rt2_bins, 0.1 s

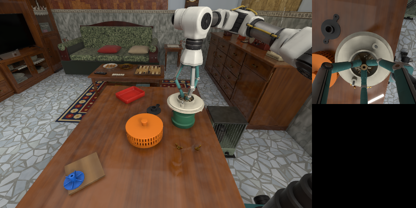R 442 -303 148, 1 0 -100, -92 39 0, 13, tips 0 -13 200, 11 6 200, -11 7 199. Base. Camera 549 249 470, 4 -83 -56, -100 -5 0

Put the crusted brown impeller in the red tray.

0 128 128 128 128 128 128 255 128 133 126 121 124 125 134 125 125 128 128 128
